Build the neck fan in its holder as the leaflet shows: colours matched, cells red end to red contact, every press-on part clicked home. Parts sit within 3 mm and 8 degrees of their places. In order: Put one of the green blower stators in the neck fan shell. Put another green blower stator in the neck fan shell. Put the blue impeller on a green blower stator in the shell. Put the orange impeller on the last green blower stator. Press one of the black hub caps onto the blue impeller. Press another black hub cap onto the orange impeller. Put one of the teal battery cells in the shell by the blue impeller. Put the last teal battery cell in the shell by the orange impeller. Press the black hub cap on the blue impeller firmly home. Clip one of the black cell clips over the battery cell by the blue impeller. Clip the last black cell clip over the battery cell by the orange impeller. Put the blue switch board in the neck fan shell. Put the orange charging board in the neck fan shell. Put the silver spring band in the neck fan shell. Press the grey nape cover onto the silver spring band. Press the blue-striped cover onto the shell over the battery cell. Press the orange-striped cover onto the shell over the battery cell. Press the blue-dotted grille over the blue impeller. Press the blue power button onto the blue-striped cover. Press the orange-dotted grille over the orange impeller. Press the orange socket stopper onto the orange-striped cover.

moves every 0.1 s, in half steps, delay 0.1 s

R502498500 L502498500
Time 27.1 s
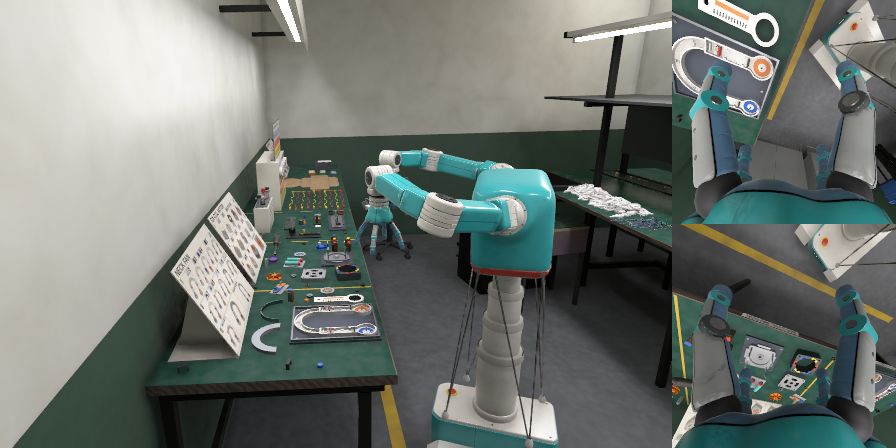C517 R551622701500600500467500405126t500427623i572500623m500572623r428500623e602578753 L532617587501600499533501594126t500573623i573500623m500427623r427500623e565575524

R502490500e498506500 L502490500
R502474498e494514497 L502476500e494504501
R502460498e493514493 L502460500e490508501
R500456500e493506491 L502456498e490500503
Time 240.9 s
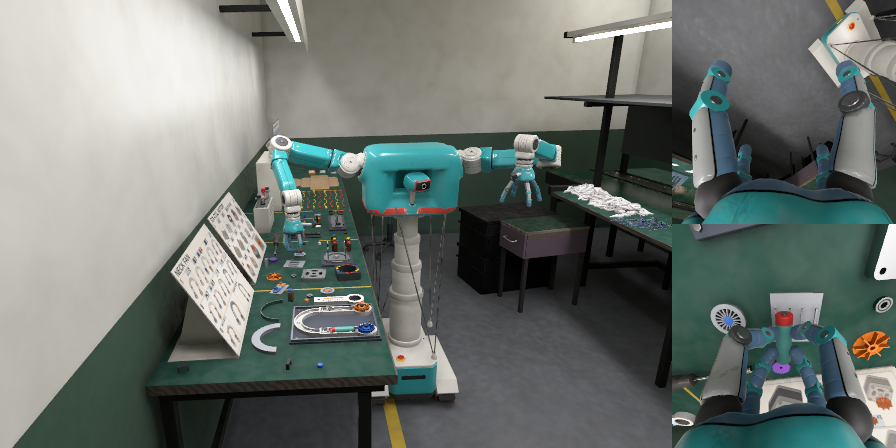C517 R454653692500600499418500443020t500484622i518500623m500517623r482500623e437561753 L676607680501600501400501495126t500573623i573500623m500427623r427500623e721574731

R525464466500548500500
R528484460500560500500
R530494459502564500500
R532496459500566500500t500506497i488501494m499486493r514501493
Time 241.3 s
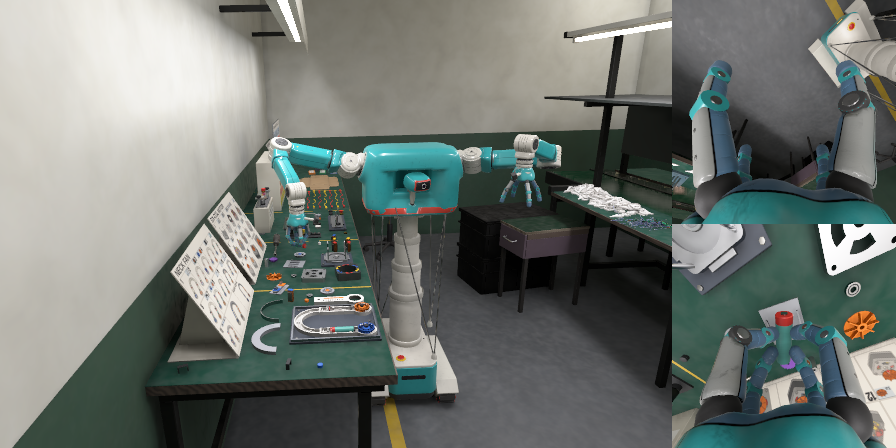C517 R460650685500600500403500478020t500484622i518500623m500517623r482500623e436567748 L676607680501600501400501495126t500573623i573500623m500427623r427500623e721574731

R534498457500566500500
R534498457500566500500
R532496457500566500500t500507496
R532496457498566502500e510528457
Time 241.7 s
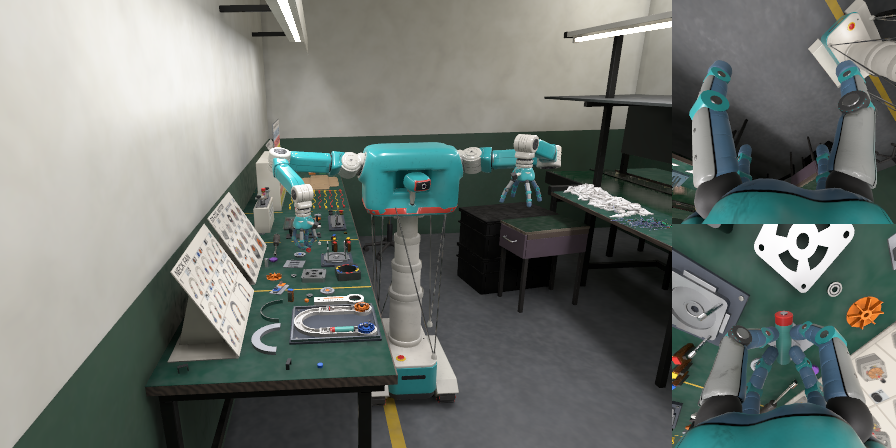C517 R468650674500600500405500532020t500484622i518500623m500517623r482500623e437576739 L676607680501600501400501495126t500573623i573500623m500427623r427500623e721574731

R534498457498564502500
R534498455500564500500
R532498457500566500500
R532496457498566500500
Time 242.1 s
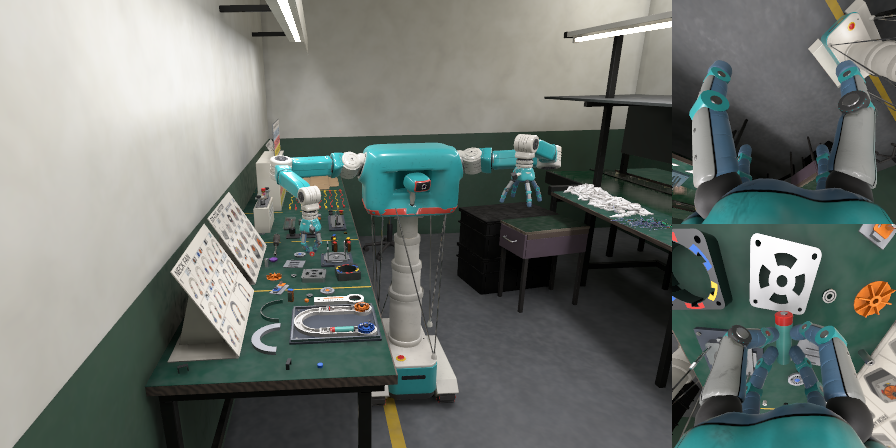C517 R474650665500600500427500568020t500484622i518500623m500517623r482500623e440582729 L676607680501600501400501495126t500573623i573500623m500427623r427500623e721574731

R532496457498566500500
R534496457500566500500
R534498457500566500500
R532498457500564500500
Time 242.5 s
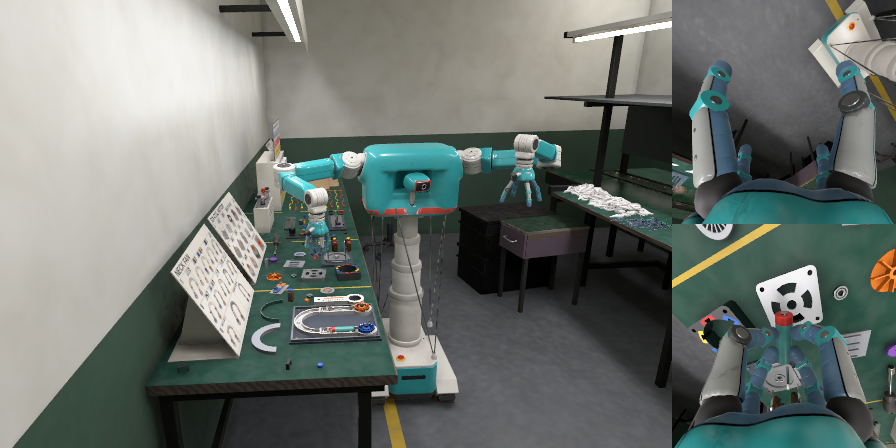C517 R481650656500600500468500595020t500484622i518500623m500517623r482500623e445587719 L676607680501600501400501495126t500573623i573500623m500427623r427500623e721574731

R532496457498564500500
R532496457498566502500
R534496457500566500500
R534496457500566500500
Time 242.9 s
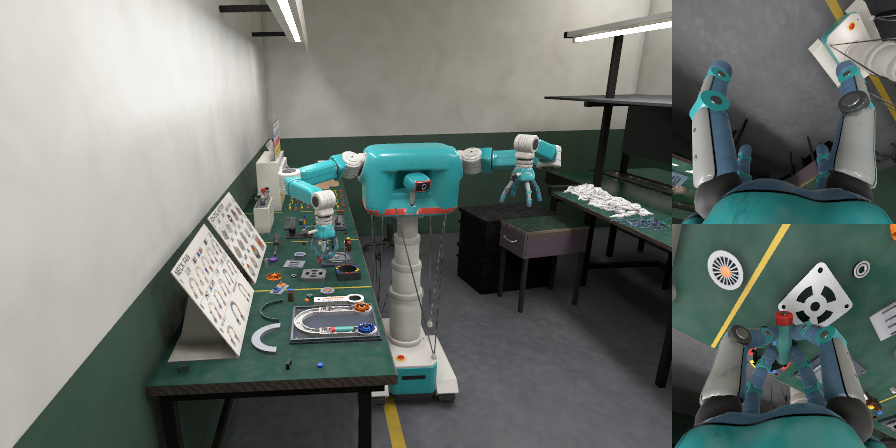C517 R489650646500600500516500599020t500484622i518500623m500517623r482500623e452591709 L676607680501600501400501495126t500573623i573500623m500427623r427500623e721574731

R532496457498564500500
R532496459498562500500
R527498466500552500500
R520496476500538500500
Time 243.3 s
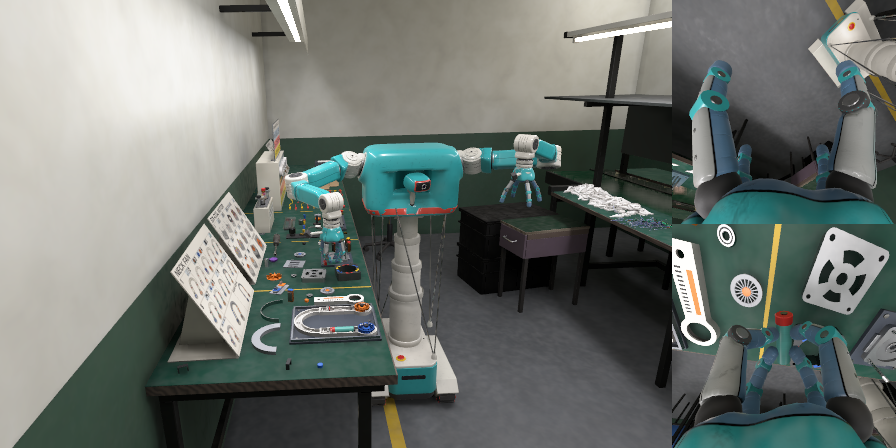C517 R495650637499600500557500582020t500484622i518500623m500517623r482500623e460594701 L676607680501600501400501495126t500573623i573500623m500427623r427500623e721574731

R511496487498522500500
R505496494498512500500
hold
hold
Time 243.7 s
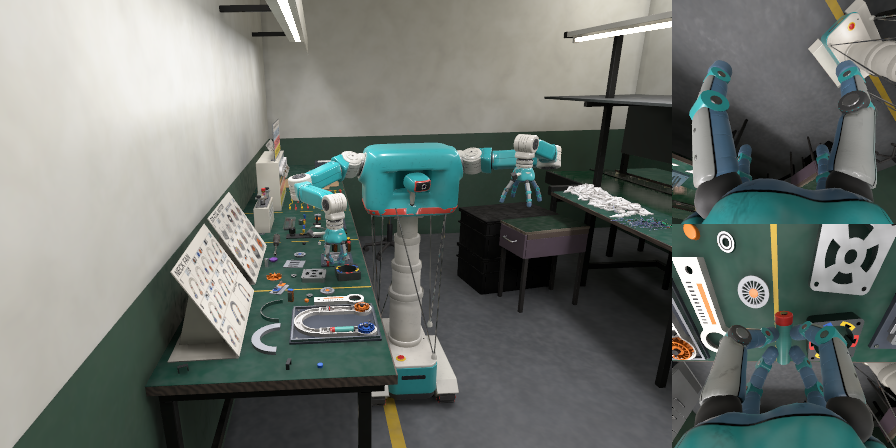C517 R497650635499600500567501575020t500484622i518500623m500517623r482500623e463594700 L676607680501600501400501495126t500573623i573500623m500427623r427500623e721574731

hold
B503500500
B513500500
B527500500
